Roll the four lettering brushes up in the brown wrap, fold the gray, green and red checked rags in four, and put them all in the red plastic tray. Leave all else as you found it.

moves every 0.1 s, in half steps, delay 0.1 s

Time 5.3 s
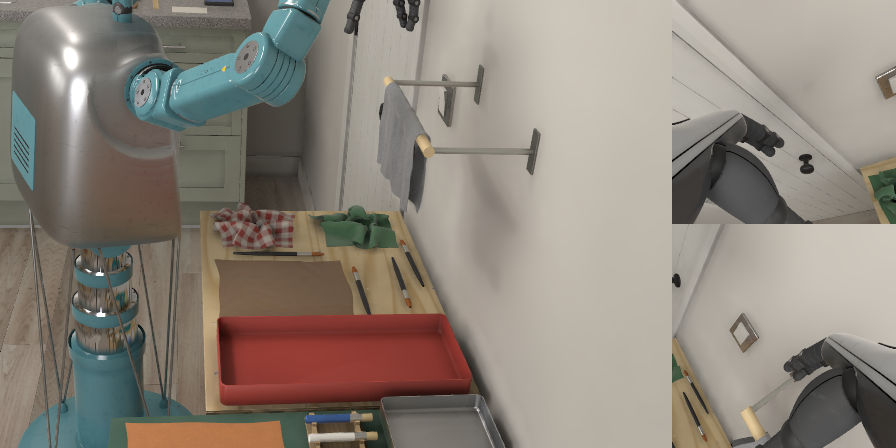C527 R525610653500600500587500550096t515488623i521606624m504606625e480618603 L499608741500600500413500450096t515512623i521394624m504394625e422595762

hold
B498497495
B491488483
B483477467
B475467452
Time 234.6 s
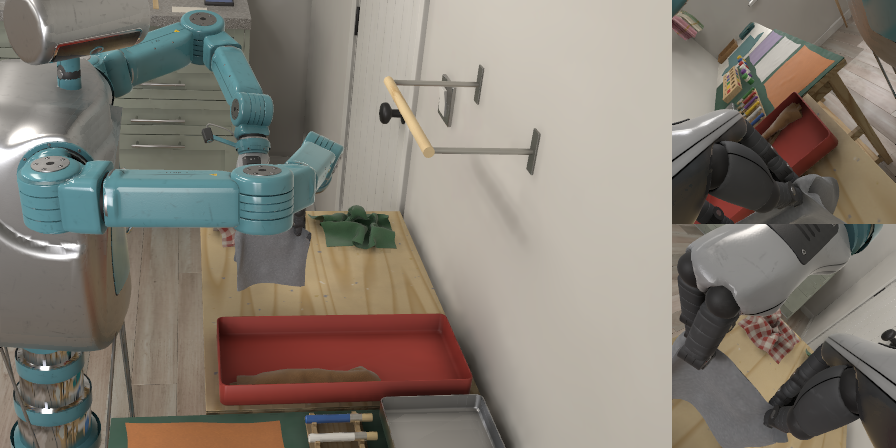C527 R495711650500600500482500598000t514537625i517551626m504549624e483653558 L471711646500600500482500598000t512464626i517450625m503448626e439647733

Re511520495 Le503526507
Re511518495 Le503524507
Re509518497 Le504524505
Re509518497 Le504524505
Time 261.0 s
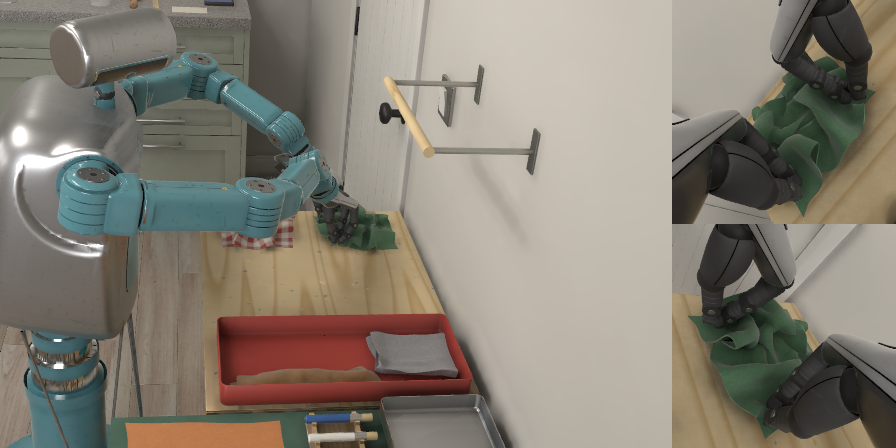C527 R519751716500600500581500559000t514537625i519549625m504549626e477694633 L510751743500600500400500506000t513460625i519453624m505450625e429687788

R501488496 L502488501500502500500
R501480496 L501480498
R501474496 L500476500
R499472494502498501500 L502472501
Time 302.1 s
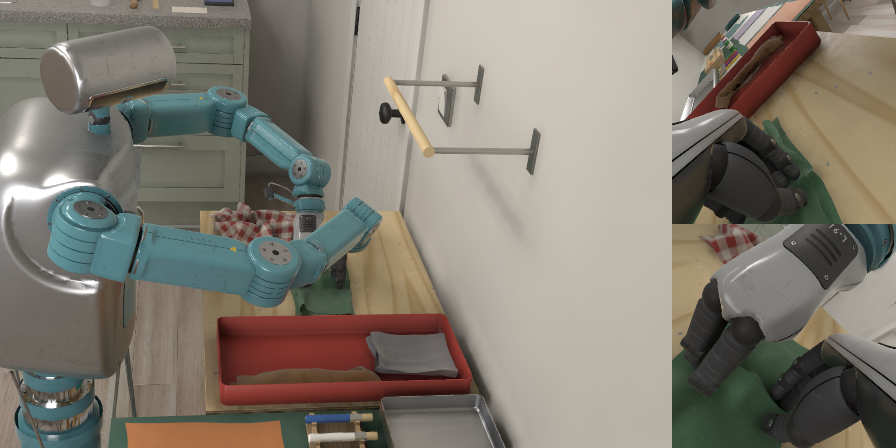C527 R518751669500600501491499600012t515532624i521560626m504559625e485700586 L499750667501600499491501600007t515466625i521444626m504444626e450690742

Rt500504500i500493499m500495500 L501508503t500494499i500508498m500506499
R501508498t500505500i500493499m500495500 Lt500494499i500508498m500506499
Rt500505500i500493499m500495500 Lt500497500m500506500
Rt500505500m500495500 Lt500498499i500502499m500506499
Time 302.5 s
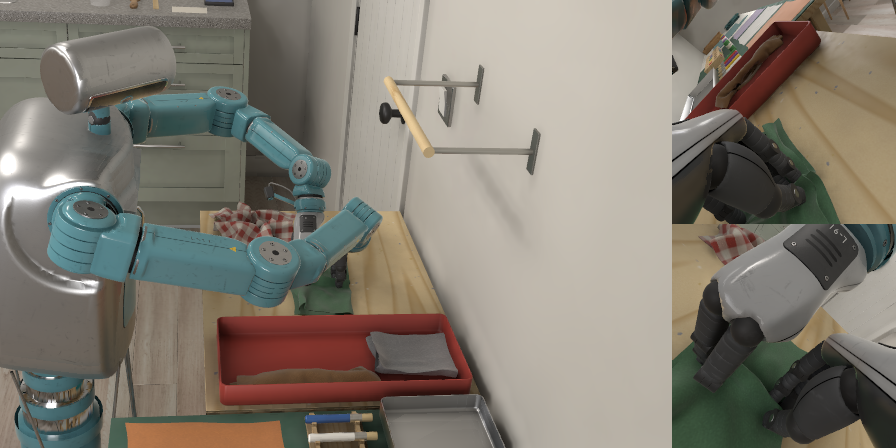C527 R518751669500600501491499600004t515536625i521554626m504554626e485700586 L499750667501600500491500600002t515465625i521449626m504448626e451690742

Rt500501499i500494499m500494499 Lt501490497i499506498m500504498
Ri500494499m500493499 Lt502481494i499511496m501506497
R501508498 Lt503474491i498514494m501507495
Rt501511497i499496498m501498498 Lt503475491
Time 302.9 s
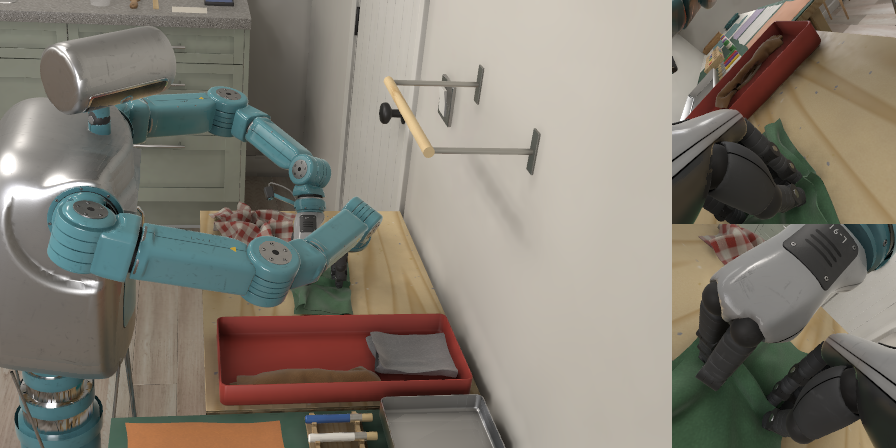C527 R518751669500600501491499600001t515533625i522550626m503549626e485700586 L499750667501600500491500600000t515465625i523451625m505449626e451690742

Rt502519495i498492496m501497497
Rt503525491i498489494m501495496
Li494512495
hold
hold
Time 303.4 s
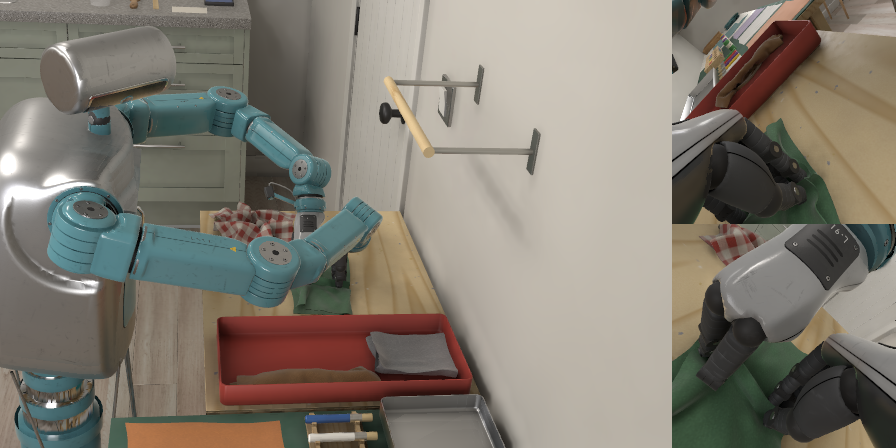C527 R518751669500600500491500600000t514536624i520552625m504550625e485700586 L499750667501600500491500600000t515465625i525452625m505449626e451690742

R502508501t503522492
hold
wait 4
R501506498
hold
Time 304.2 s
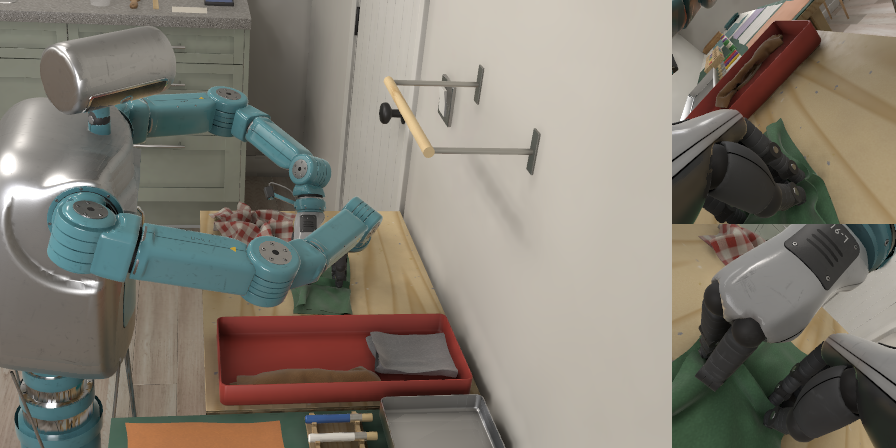C527 R518751669500600500491500600000t514537625i520552625m504550625e485700586 L499750667501600500491500600000t515465625i524452625m505449626e451690742

hold
R502508501
hold
hold
hold
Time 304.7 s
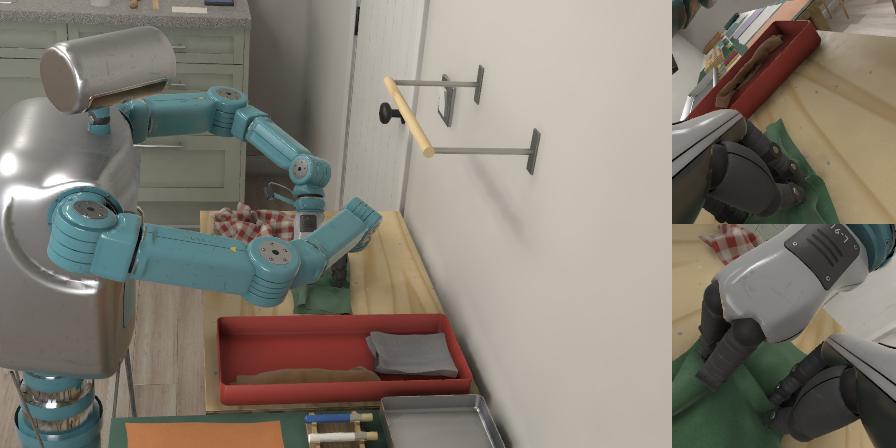C527 R518751669500600500491500600000t514537625i520552625m504550625e485700586 L499750667501600500491500600000t515465625i524452625m505449626e451690742

R501504498 L499502502
R501498498 L499498502
R503490499 L499492502
R502484501 L497484501
R500478500 L497476501m500508496
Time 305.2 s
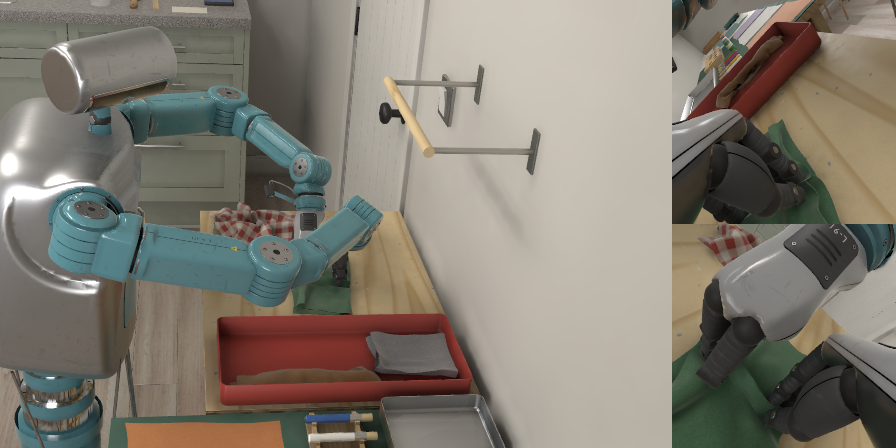C527 R519749669500600500491500600000t514537625i520552625m504550625e485699586 L499748667501600500491500600000t515464625i524453625m505449626e450689742

R500472500 L500472500
R501466498 L500468500
R500464500 L498466499
R500464500 L500462500
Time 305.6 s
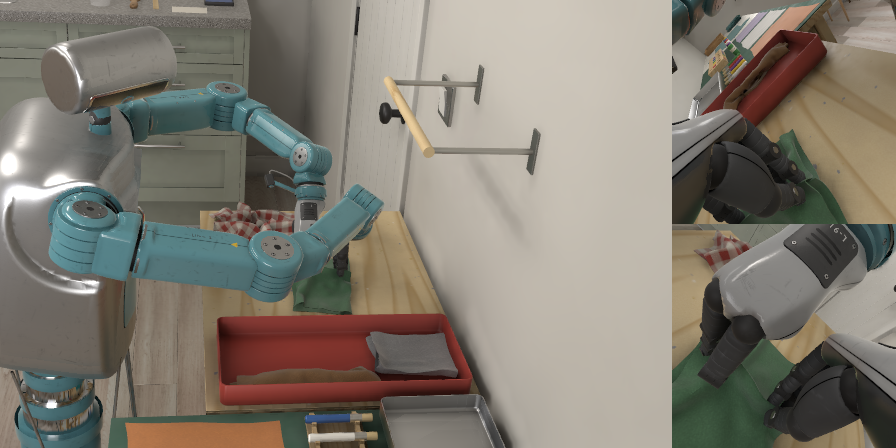C527 R518742669500600500491500600000t514537625i520552625m504550625e486696585 L499742667501600500491500600000t515465625i524453625m504449626e450687743

R502462501 L500462500
R500462500 L500464500
R500460500 L500462500
R500460500 L500462500e499476502
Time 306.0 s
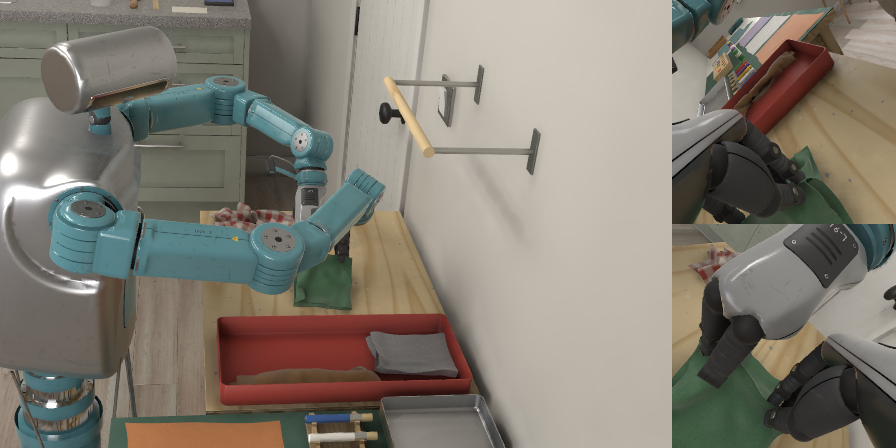C527 R519733669500600500491500600000t514537625i520552625m504550625e486692585 L499733667501600500491500600000t515464625i524453625m504449626e450683743

R500462500 L498462499
R502462501 L498462499
R502462501 L500462500
R502462501 L500464500
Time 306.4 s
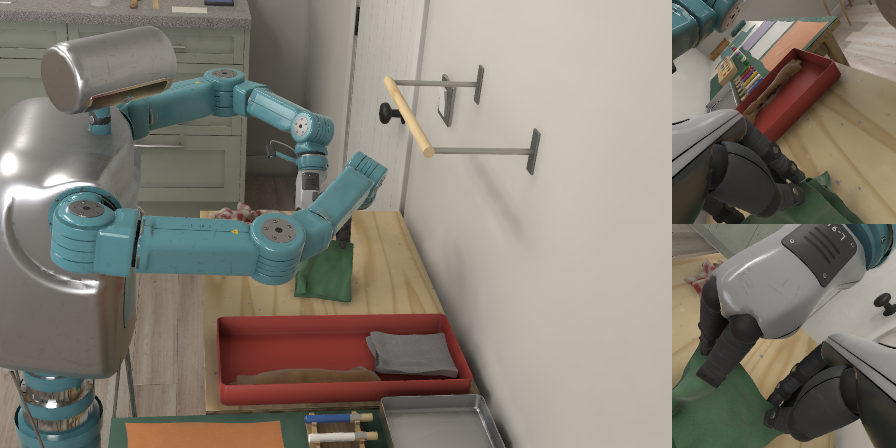C527 R519725669500600500491500600000t514537625i520552625m504550625e487687586 L499725667501600500491500600000t515464625i524453625m504449626e450679743

R500464500e502474501 L500464500
R500466500 L500466500
R501470498 L500470500
R500476500 L500476500
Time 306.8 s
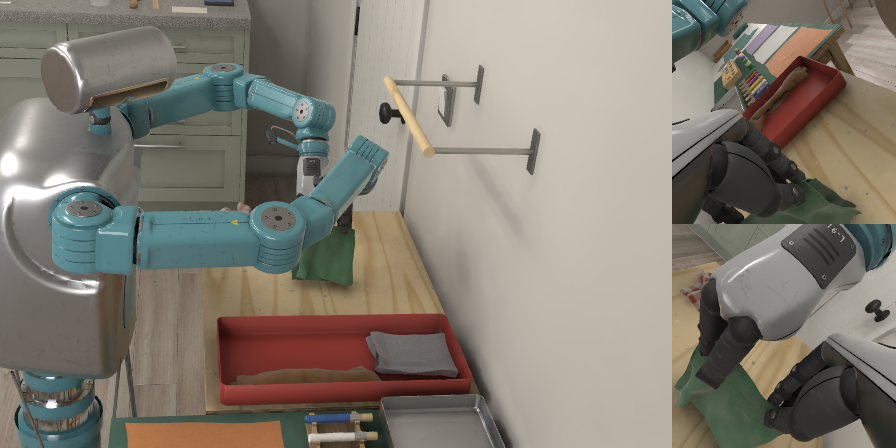C527 R519717669500600500491500600000t514537625i520552625m504550625e487683586 L499717667500600500491500600000t515464625i524453625m504449626e450676742

R500480500 L500480500
R502484501 L499484502
R502488501 L500490500
L500494500
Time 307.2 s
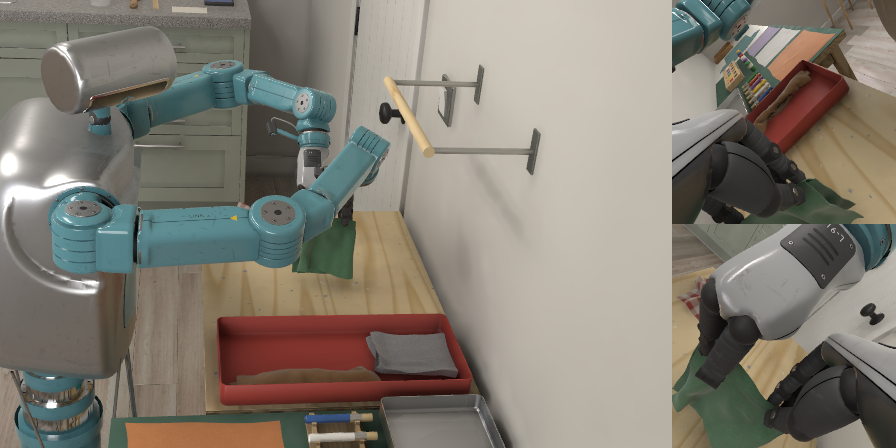C527 R519714669500600500491500600000t514537625i520552625m504550625e487681587 L499714668500600500491500600000t514464625i524453625m504449626e450674742

R501500498
hold
hold
hold
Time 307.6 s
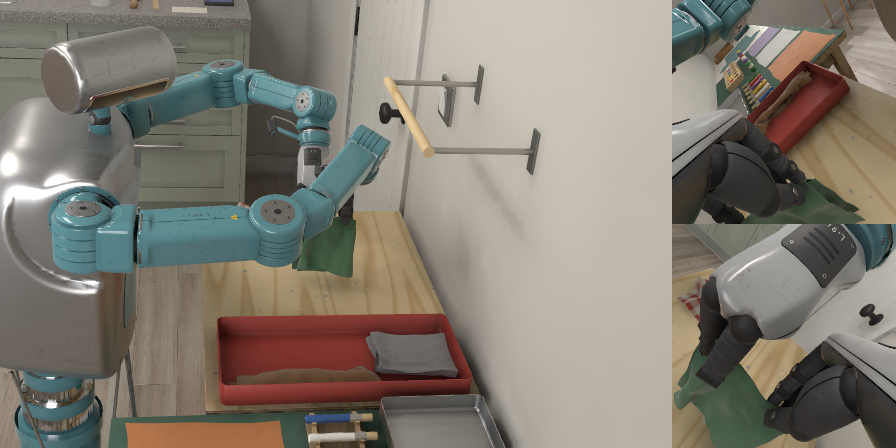C527 R519714669500600500491500600000t514537625i520552625m504550625e487681587 L499713668500600500491500600000t514464625i524453625m504449626e450674742

hold
hold
hold
hold
